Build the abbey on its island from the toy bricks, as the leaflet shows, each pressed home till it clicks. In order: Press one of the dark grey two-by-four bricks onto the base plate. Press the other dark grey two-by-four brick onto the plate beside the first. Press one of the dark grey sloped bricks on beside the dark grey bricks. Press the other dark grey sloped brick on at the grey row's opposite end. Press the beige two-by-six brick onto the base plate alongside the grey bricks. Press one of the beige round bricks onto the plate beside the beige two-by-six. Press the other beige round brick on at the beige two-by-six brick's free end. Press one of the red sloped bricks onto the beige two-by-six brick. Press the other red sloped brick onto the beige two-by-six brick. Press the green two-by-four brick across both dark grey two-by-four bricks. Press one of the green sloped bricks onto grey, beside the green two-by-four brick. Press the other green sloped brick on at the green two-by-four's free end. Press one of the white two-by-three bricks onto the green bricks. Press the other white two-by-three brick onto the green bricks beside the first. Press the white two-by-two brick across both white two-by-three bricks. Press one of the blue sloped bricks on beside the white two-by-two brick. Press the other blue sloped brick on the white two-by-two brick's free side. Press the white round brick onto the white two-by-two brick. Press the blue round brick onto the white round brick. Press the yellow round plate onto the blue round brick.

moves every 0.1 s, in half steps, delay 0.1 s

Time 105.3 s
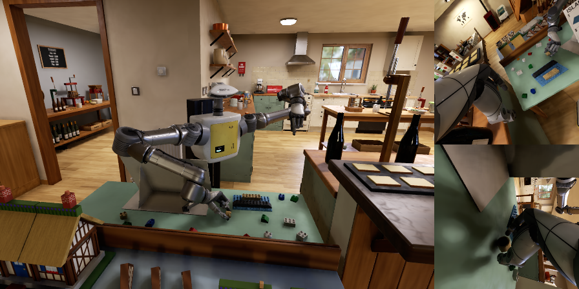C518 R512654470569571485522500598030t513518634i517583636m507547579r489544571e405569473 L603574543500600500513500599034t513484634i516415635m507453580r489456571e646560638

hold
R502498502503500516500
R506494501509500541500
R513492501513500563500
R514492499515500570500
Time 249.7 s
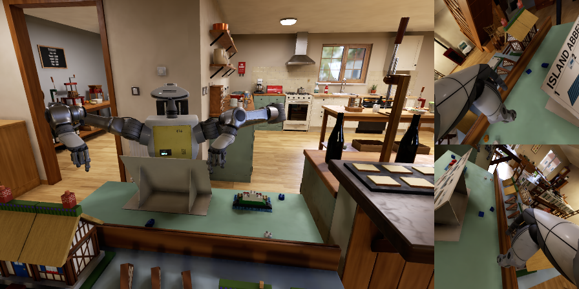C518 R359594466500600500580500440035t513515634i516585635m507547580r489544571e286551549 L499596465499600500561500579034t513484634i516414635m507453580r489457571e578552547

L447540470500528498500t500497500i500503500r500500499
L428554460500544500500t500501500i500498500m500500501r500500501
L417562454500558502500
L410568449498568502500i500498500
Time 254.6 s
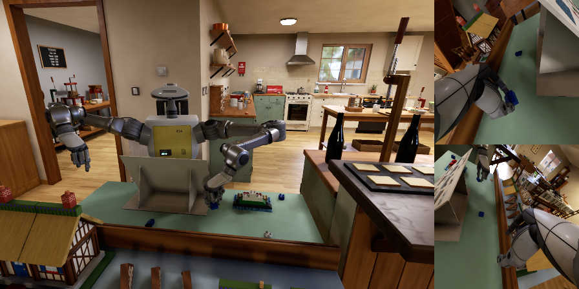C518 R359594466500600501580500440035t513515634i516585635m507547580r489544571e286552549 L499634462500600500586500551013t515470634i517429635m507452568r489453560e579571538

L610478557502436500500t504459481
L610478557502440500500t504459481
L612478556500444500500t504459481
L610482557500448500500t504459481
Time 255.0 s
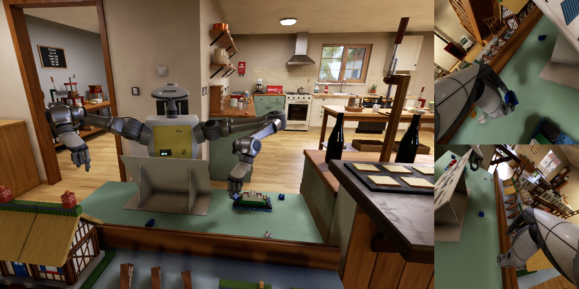C518 R359594466500600501580500440035t513515634i516585635m507547580r489544571e286552549 L523629473500600500554500584013t515470634i517429635m507452568r489453560e586563566

L608488557502454500500t504459481
L599498553502464500500t504459481
L585510544500472498500t504459481
L555528527500484498500t504459481
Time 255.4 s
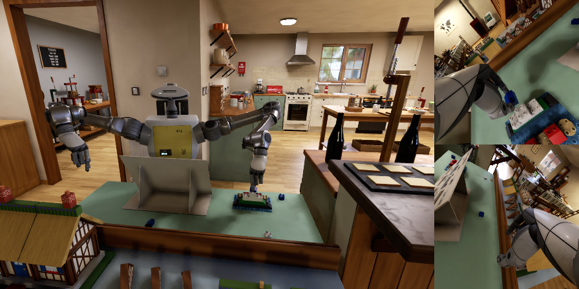C518 R359594466500600501580500440035t513515634i516585635m507547580r489544571e286551549 L546627485499600500523500597013t515470634i517429635m507452568r489453560e583554589

L526542515t504459481
L509538506t504459481
L502526502t504459481
L498512502t504459481
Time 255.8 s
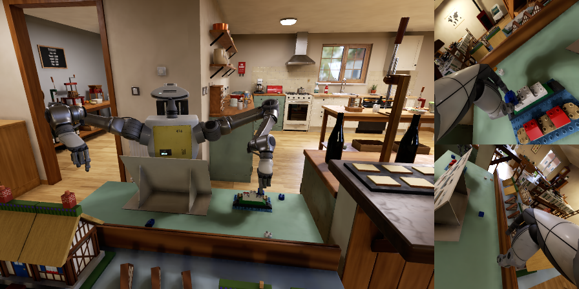C518 R359594466500600501580500440035t513515634i516585635m507547580r489544571e286551549 L554634489500600500516500599013t515470634i517429635m507452568r489453560e583553593

Lt504459481
Lt504459481i507542478
Lt504459481
L500498500t504459481
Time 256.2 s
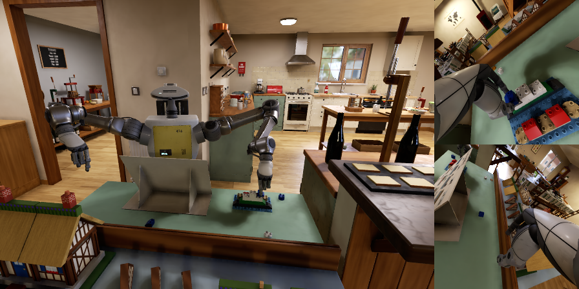C518 R359594466500600500580500440035t513515634i516585635m507547580r489544571e286551549 L553636489500600500516500599013t515470634i517429635m507452568r489453560e583553592

Lt504459481
L500498500t504459481
Lt504459481
L498498500t504459481
Lt504459481
Lt504459481
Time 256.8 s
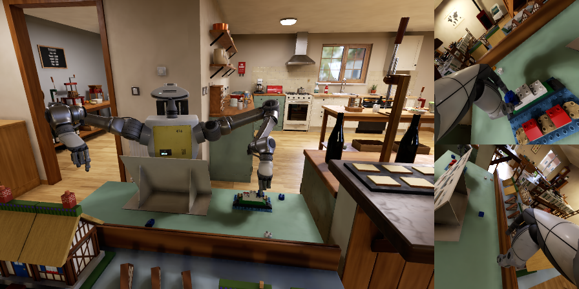C518 R359594466500600501580500440035t513515634i516585635m507547580r489544571e286551549 L553636488500600500516500599013t515470634i517429635m507452568r489453560e583553592

Lt504459481
L496498503500498500500t504459481
L493498504t504459481
L491500504500496500500t504459481
L490502502t504459481
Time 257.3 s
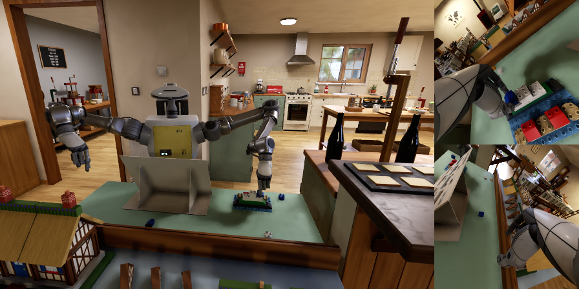C518 R359594466500600501580500440035t513515634i516585635m507547580r489544571e286551549 L552636489500600500515500599013t515470634i517429635m507452568r489453560e583553592

L492504502t504459481
L494506499t504459481
L496504503t504459481
L500502508t504459481
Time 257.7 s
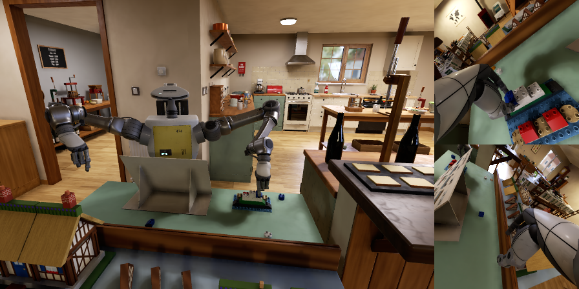C518 R359594466500600501580500440035t513515634i516585635m507547580r489544571e286551549 L551637488500600500513500599013t515470634i517429635m507452568r489453560e583554591

Lt504459481
L500500498t504460481
L499500496t504459481
L501500504t504459481
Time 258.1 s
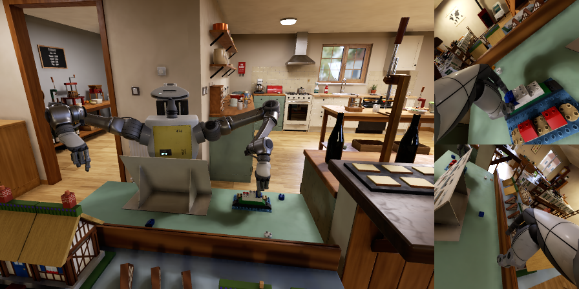C518 R359594466500600500580500440035t513515634i516585635m507547580r489544571e286551549 L551637489500600500513500599013t515470634i517429635m507452568r489453560e583554591

L502504508t504459481
L501510504t504460481
L500516500t504460482i508543478
L500520500t504460482
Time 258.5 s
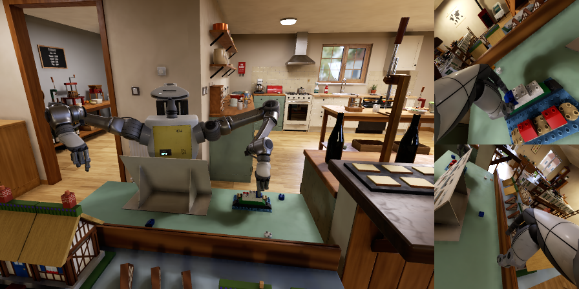C518 R359594466500600500580500440035t513515634i516585635m507547580r489544571e286551549 L551638489500600500513500599013t515469633i517429635m507452568r489453560e583554591

L500518502t504460481
L502518502502500502500t505459481i508542479
Lt505459481
Lt505459481
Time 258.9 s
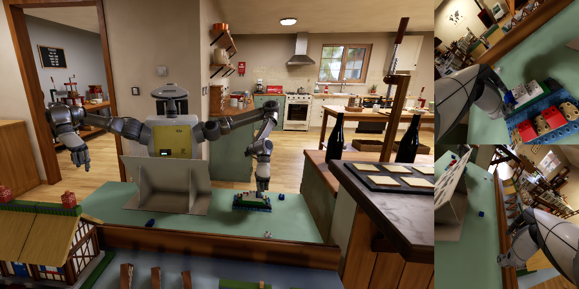C518 R359594466500600500580500440035t513515634i516585635m507547580r489544571e286551549 L551639489500600500514500599013t515470633i516429635m507452568r489453560e584554590

Lt505459481
R508502500500498500500t500499500 L500514502t502478493i504523492
R518508498498494500500t500504500i500495500m500500499 L500506502t500500501i500501500
R536518497498482500500t500500501i500499500m500499500 L500502502t500501500i500499500
R556530494500468500500t500503500i500497500 L501498504
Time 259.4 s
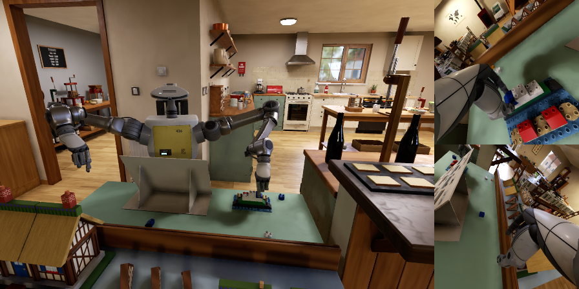C518 R360595466500600500581500441034t513516634i516585635m507547580r489544571e286551548 L551638489500600500514500599015t515471634i517429635m507452568r489453560e584555590

R576544492500452500500t500500501i500502500m500500501 L501492504t500499499i500499500
R592556489500434500500t500501500 L500486502t500500499
R598560488500422500500 L500476502t499504500i500496500m500500501
R595558486500416498500e580472365 L500464502500502500500t499509500i500491500m500501506r500502505
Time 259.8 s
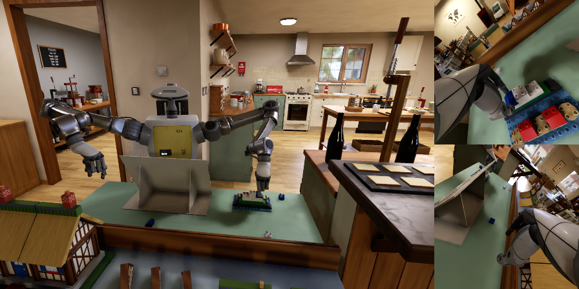C518 R375604463499600500596501472032t513517634i516584635m507547580r489544571e293544532 L551637489500600500514500599018t515473633i516426635m507452568r489453560e583554591

R592554489500414498500 L510448510500506500500t498511500i500488500
R588552490500416498500t500499500 L528432525500510500500t499508500m500500507r500501506
R586554490500416498500e602528374 L549426541500516500500i500496500m500500506r500501506e476472560
R588554490500414498500e614536380 L565428556500524500500m500500505r500501505e473478567
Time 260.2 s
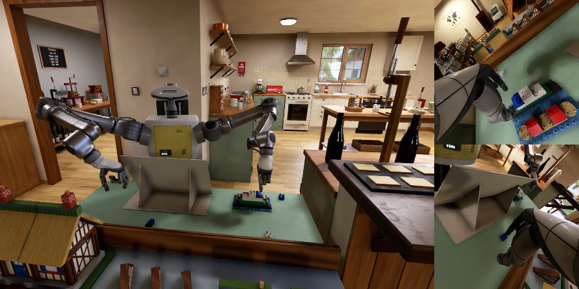C518 R395616460499600500594500533032t513517634i516585635m507547581r489544571e310542504 L554627491500600501517499598033t513483633i516415635m507453574r489455565e581549597

R592558489500414500500e626546388 L568444572500530500500m500500504r500501504e472486569
R594562489498416500500e636554398 L561468587500532500500r500501502e471494567
R594566489498422498500e637560414 L546498601502532502500
R586566490500432498500e631560434 L525526609502532502500
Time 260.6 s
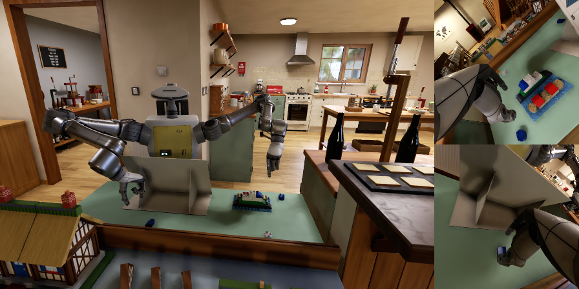C518 R415629457500600500556500583032t513517634i516585635m507547581r489544571e336551480 L568616505501600499536500593035t513484633i516414635m507453580r489456571e574545613

R570566492498450500500e609556455 L510542604502530500500
R550560494498470500500e582548471 L499548594502524500500
R528546496498484498500 L494546579502518500500
R508532498 L491540563502512500500
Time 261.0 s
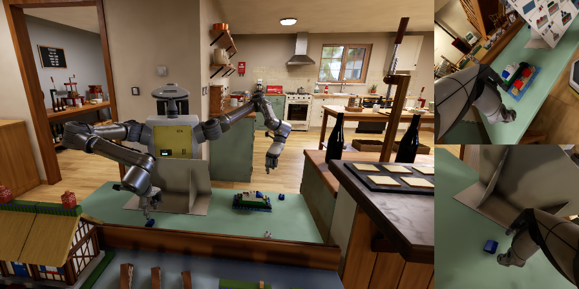C518 R430643455500600501521499598033t513517634i516585635m507547581r489544571e359562469 L572624526500600499555501584035t513484633i516414635m507453580r489457571e568547626

R500518500 L491530545
R496508501 L494518530502502500500
L497510517
hold
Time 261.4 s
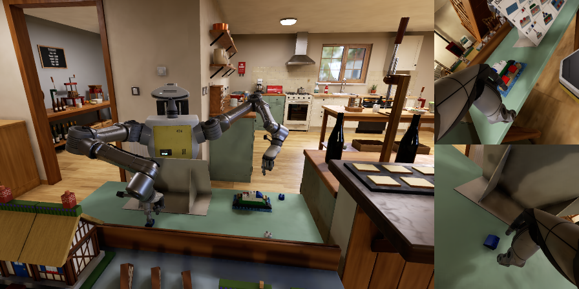C518 R432648454500600500518500598033t513517634i516585635m507547581r489544571e361566468 L570631536500600499559500580035t513484633i516414635m507453580r489457571e564547632

L498500502
hold
R498498502
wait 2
R496500501 L496498503
hold
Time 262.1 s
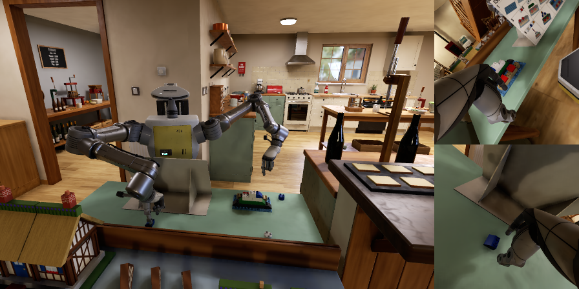C518 R432648454500600500518500598033t513517634i516585635m507547581r489544571e361566468 L571631537500600500559500580035t513484633i516414635m507453580r489457571e564547632

R496498501 L496498503
hold
hold
R496486503500500502500
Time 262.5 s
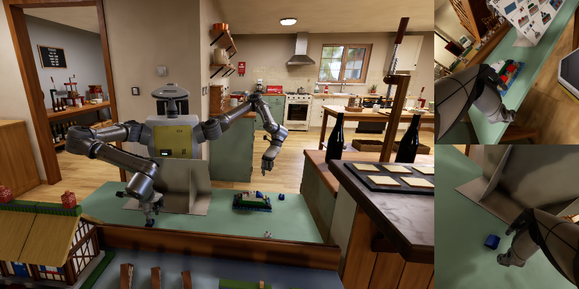C518 R431648454500600500518500598033t513517634i516585635m507547581r489544571e361566468 L570631537500600500559500580035t513484633i516414635m507453580r489457571e564547632

R495474503
R485462507500496500500e491476506
R476464513
R474494514500496500500
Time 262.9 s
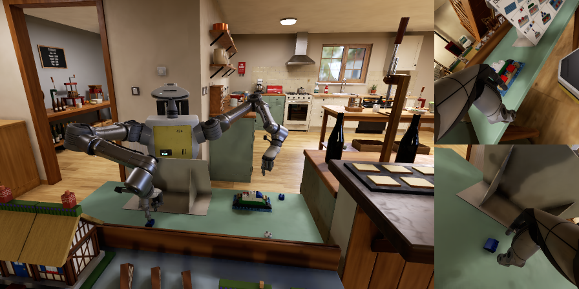C518 R429642455500600500517500599033t513517634i516585635m507547581r489544571e359563469 L570631537500600500559500580035t513484633i516414635m507453580r489457571e564547632

R482530510
R489538504
R496526501
R498512502
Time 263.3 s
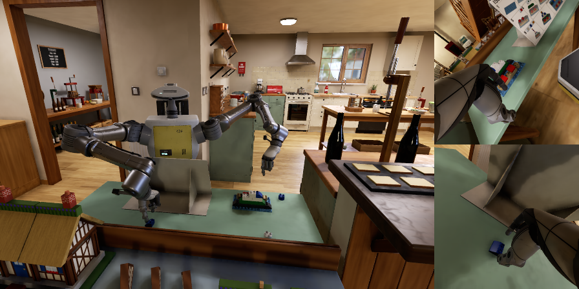C518 R426647457500600500516500599033t513517634i516585635m507547581r489544571e356564469 L570631537500600500559500580035t513484633i516414635m507453580r489457571e564547632

hold
hold
hold
R498508500t500501500i500499500e508500498
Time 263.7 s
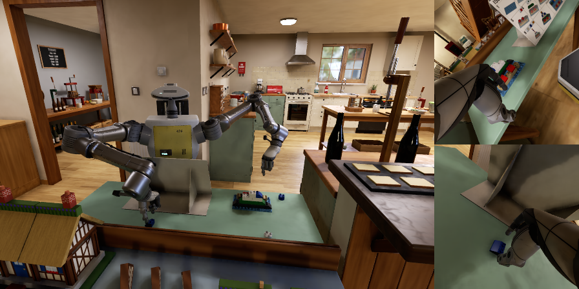C518 R426648457500600500516500599033t513517634i516585635m507547581r489544571e357565469 L570631537500600500559500580035t513484633i516414635m507453580r489457571e564547632

R498516502t501505500i500495500
R500522502
R498524502500500498500t501504500i500495500
R498520500t501504500i500496500
